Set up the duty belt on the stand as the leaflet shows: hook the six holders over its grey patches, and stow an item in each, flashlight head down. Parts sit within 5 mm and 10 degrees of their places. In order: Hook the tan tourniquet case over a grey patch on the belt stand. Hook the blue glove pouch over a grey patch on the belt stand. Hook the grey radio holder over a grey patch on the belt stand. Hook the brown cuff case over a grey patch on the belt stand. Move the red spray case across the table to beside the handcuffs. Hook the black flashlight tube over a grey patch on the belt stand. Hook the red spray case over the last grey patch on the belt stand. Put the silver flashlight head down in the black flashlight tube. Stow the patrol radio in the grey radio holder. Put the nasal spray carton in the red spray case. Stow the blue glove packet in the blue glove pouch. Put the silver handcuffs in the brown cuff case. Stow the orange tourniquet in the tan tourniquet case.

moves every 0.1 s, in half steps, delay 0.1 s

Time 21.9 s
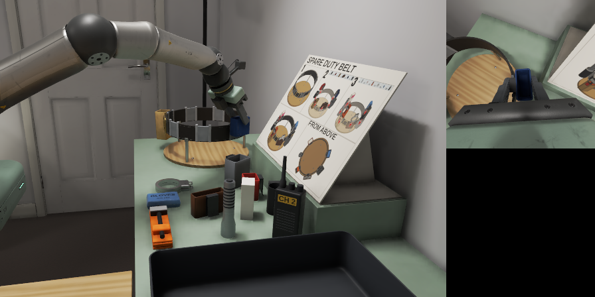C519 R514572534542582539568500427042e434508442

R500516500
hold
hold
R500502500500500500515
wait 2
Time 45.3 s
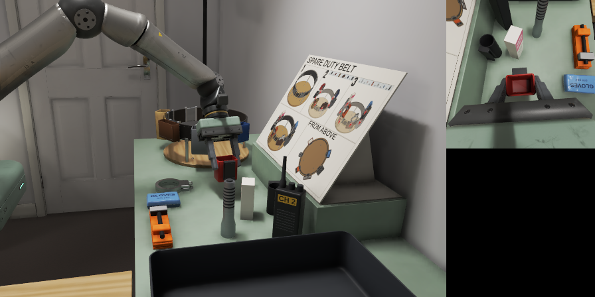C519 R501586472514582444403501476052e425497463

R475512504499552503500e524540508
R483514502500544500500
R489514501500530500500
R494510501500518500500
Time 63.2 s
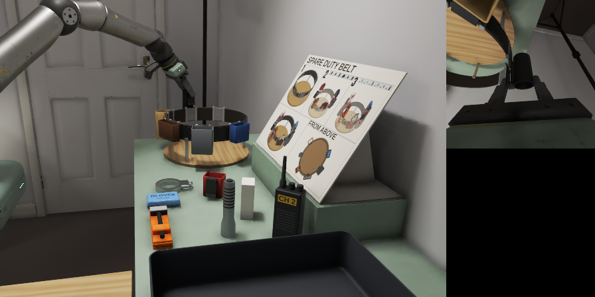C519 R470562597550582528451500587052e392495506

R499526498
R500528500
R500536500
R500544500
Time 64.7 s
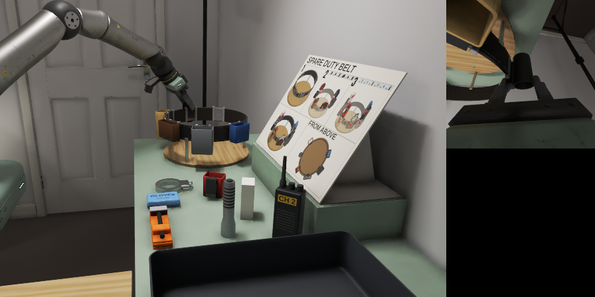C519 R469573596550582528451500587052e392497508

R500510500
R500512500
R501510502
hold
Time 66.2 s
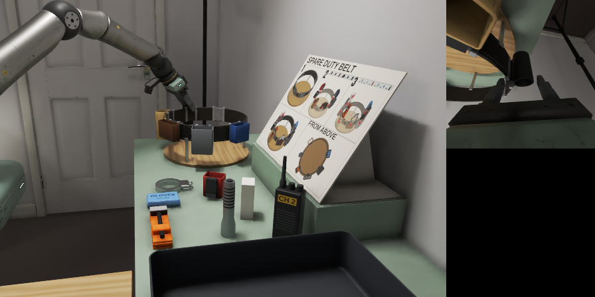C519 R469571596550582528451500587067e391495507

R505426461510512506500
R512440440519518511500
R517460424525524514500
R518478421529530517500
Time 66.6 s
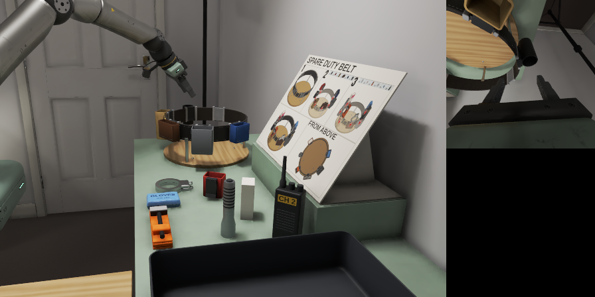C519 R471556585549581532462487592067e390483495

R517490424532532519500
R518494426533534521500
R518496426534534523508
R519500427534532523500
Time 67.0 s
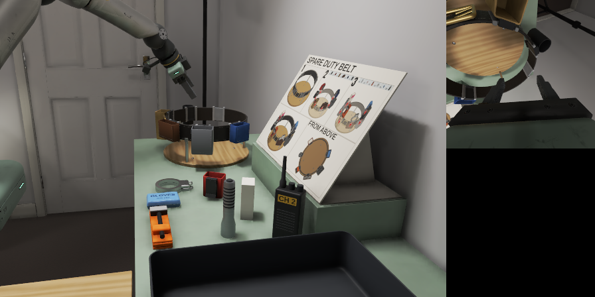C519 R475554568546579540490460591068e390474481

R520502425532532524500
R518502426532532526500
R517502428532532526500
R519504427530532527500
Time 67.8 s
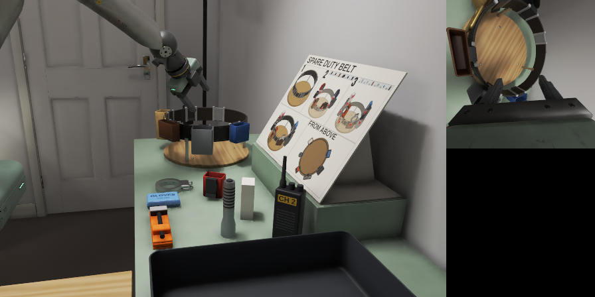C519 R483555535539573557552432552075e398469451

R517508428530528532500
R520508425528528533500
R518510426527528535500e517514437
R517510428527526535500
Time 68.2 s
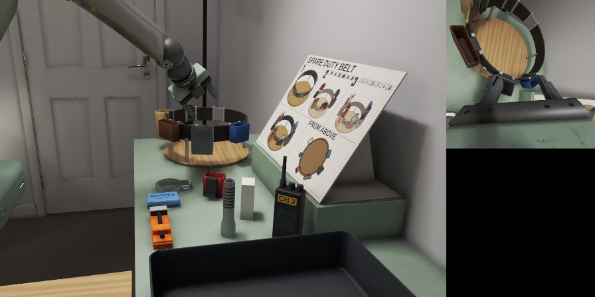C519 R487557518534569564577441522075e402472436

R519512427527526535500
R519514427526526538500
R519518427525526539500
R519522427524524537500
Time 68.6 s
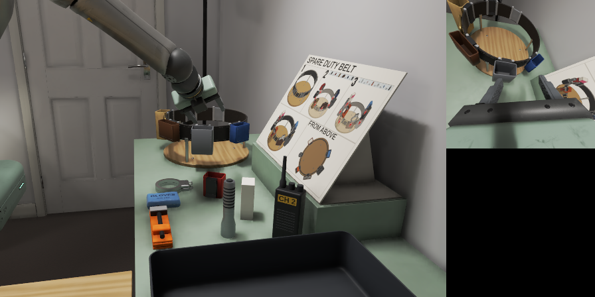C519 R491559502529564571593464494075e405475426

R517532428523522536500
R517548428519520533500
R516560440514514527500
R512568458509510518500
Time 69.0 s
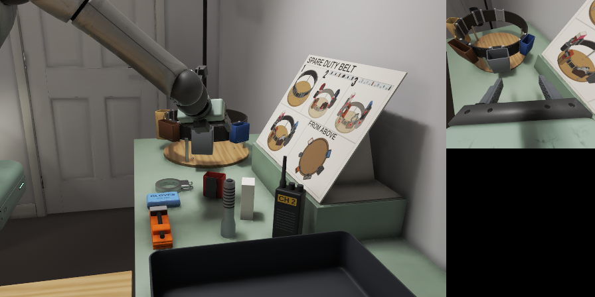C519 R495568486525559577596492474075e411483418

R507562474505506511500
R502546486
R501528493
hold
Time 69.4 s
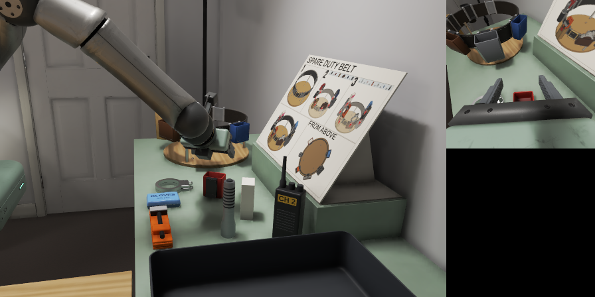C519 R496580481524558578596500471075e416489414

R500502500
hold
hold
R501518502
R503540501502502499500
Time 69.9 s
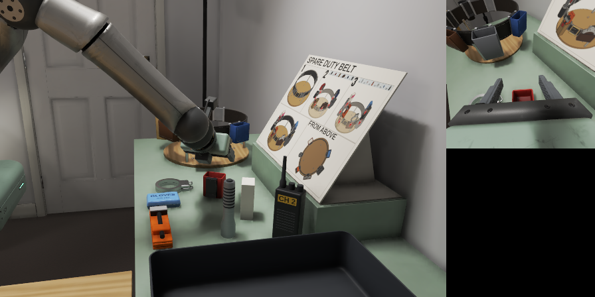C519 R496581481524558578596500471075e417490414

R502550499
R500550500
R500542500
R500530500
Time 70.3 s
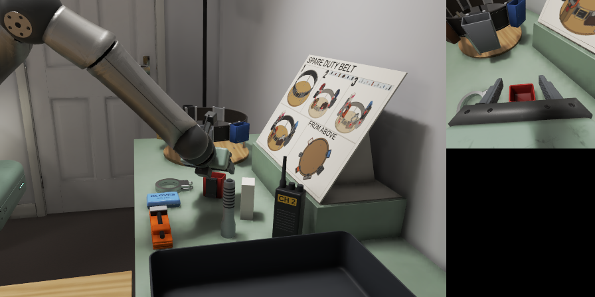C519 R497592481525557578595500470075e421497411

R500516500
R500506500500500500460
R500502500500500500460
R500502500498500501460
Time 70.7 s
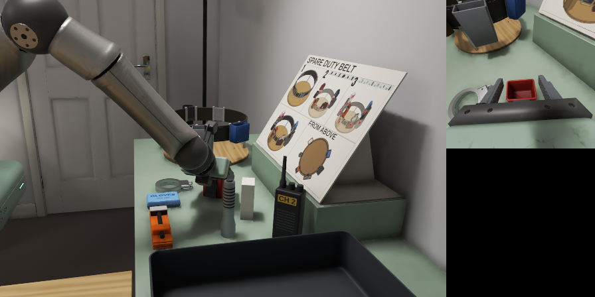C519 R497595481525557578595500470053e422499410

R500502500498500501490
R500502500500500500490
R500502500500500500490
hold
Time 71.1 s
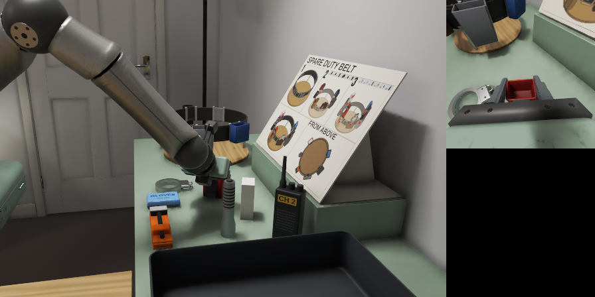C519 R497595481525557578595500470052e422499410

hold
hold
R500482500
R500458500
R498432505
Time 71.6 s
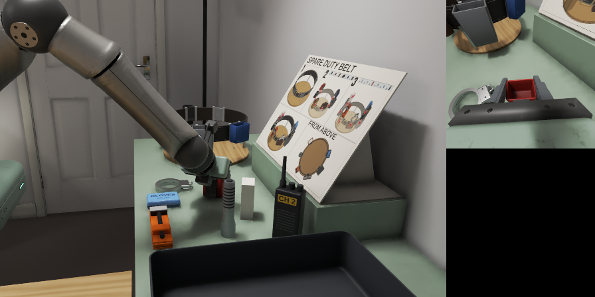C519 R497592481525557578595500470052e420495412

R500414513
R500402536e466448531
R502402557
R504416581
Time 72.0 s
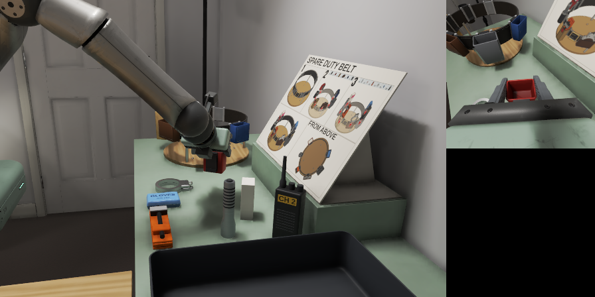C519 R497573487525558578595500470052e413484419

R502434600
R503448611
R505458614
R504466617
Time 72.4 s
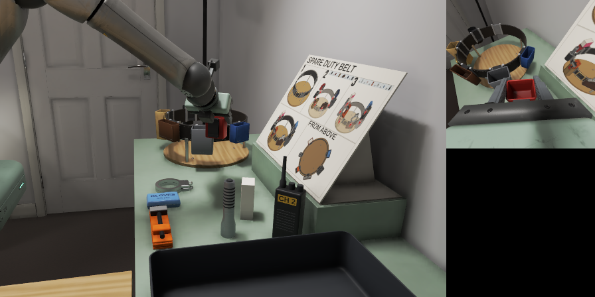C519 R497559509524558578596500470052e412480433

R503470620
R503472620
R505474619
R505476619
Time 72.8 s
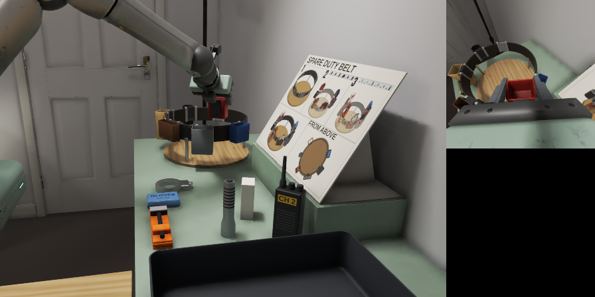C519 R498552536524558578596500471052e414482449

R503478620
R502480623
R504480622
R504484622
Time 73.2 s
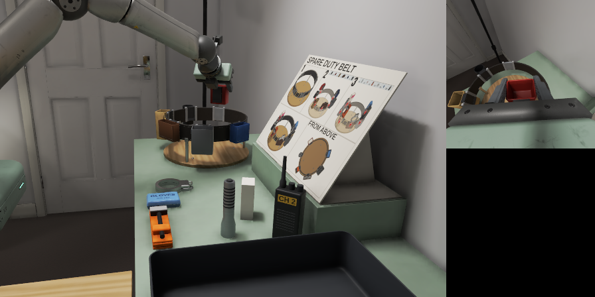C519 R499547563524558578596500471052e416488468

R503488620
R505494619
R505504614
R505522597
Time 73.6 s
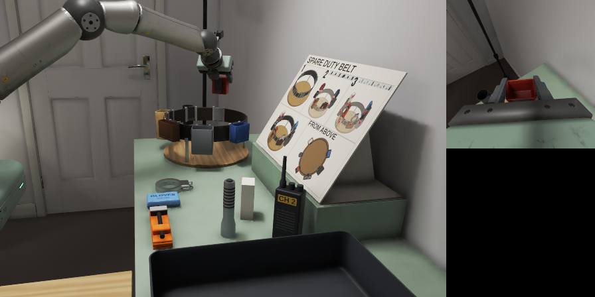C519 R500545590524558578596500471052e417504489

R503536571
R503538541
R503530519
R501516506
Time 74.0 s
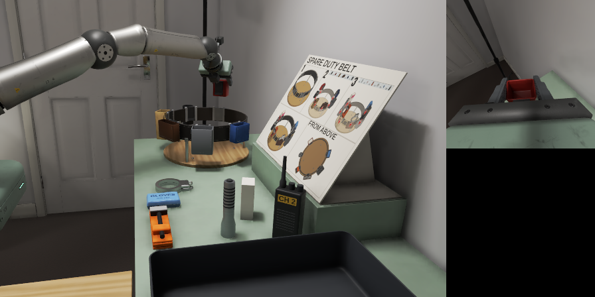C519 R500552604524558578595500470052e418517498

hold
hold
hold
R501520502
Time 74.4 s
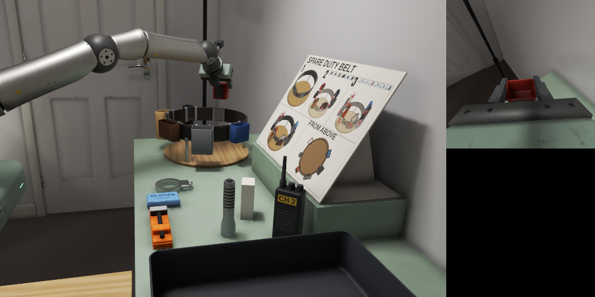C519 R500553605525558578595500470052e418517498

R502540504
R502544504501500502500
R501536502
R500534500
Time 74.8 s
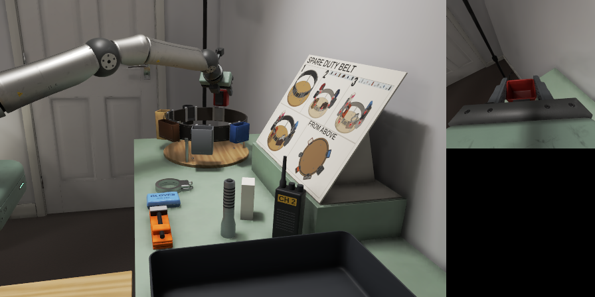C519 R500562605524557578596500470052e420521499

R500532500
R499536498
R499546498
R500544500
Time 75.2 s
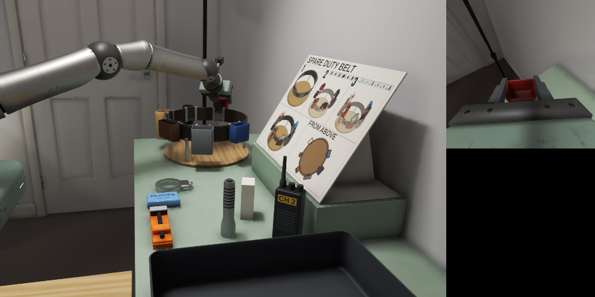C519 R500571605524558578596500470052e421523498

R499532498
R499516498
R502504499
hold
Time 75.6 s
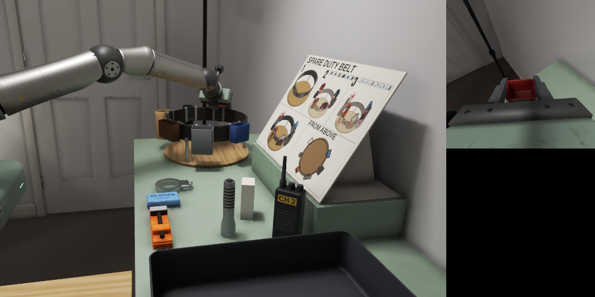C519 R500575605524557578595500470052e421524498

R500502500
R500502500500500500515
hold
hold
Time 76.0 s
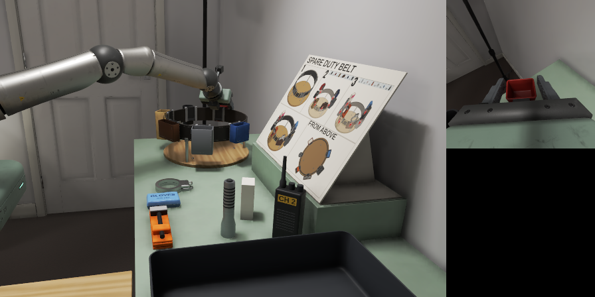C519 R500575605524557578595500470067e421524498

hold
R500496500
R498478496
R498460487499500498500
R498450465497496495500
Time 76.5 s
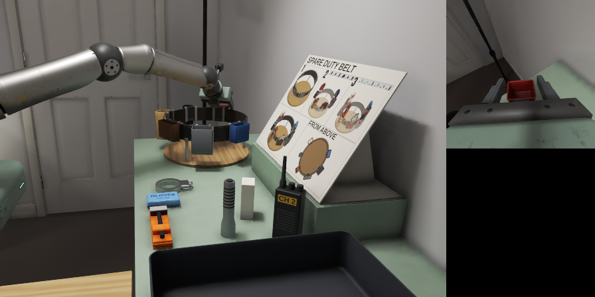C519 R500571604525557578595500470067e421520497

R498448443492494488500
R499458420485488480500
R497476411479482473500
R502490411474478466500
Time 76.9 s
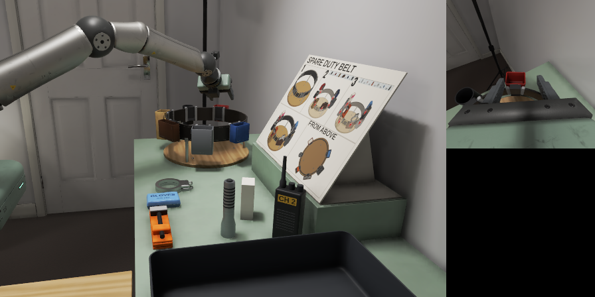C519 R500562587527561574596483480067e419503485

R502494420469474462500
R501496428468470460500e490460463
R503498431467468463500
R504498433466468464500
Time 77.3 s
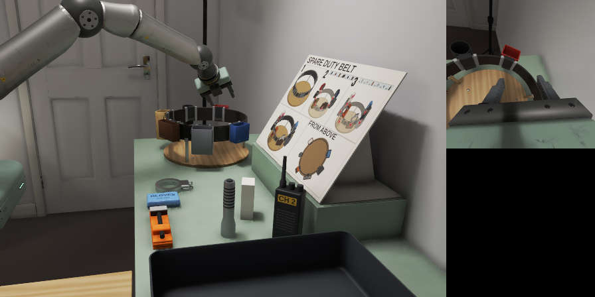C519 R500561570531569565588453508067e416493476

R501498436464468465479
R500500435464466465500
R502500434463464467500
R502500434462464470500
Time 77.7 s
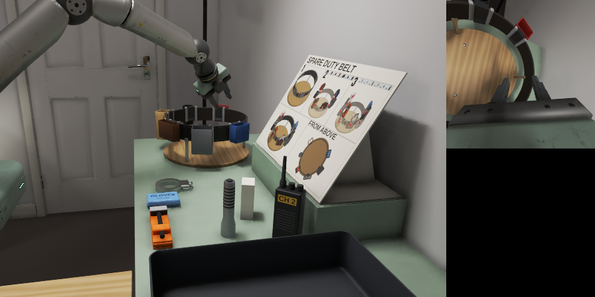C519 R501560556535577554565439545046e412486472

R501500436463464472500
R501498436461464473500
R501498436462464475500
R501500445468466481500
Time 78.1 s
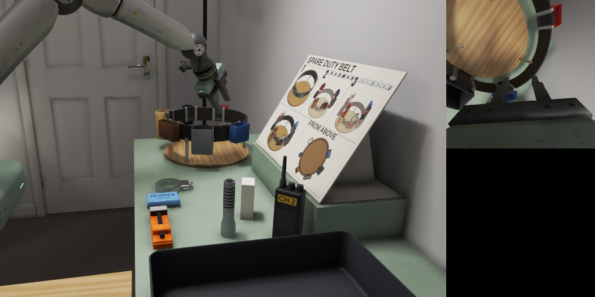C519 R501560541539582541534445576046e408481468

R501500454472472485500
R501500468481480489500
R501500479487488493500
R501500488
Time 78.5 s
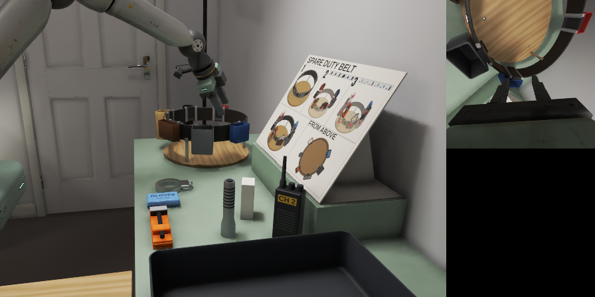C519 R501560533541585534516456588046e407479466

R499500498497498499500
hold
hold
R500500491495494498500
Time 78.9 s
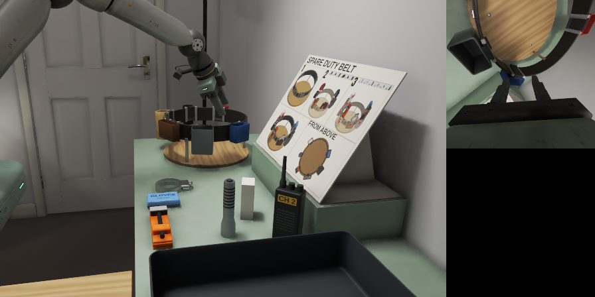C519 R501560533541585534515457589046e407479466

R499500480487488493500
R500500466479480490500
R500500457474472489500
R501500445469466487500
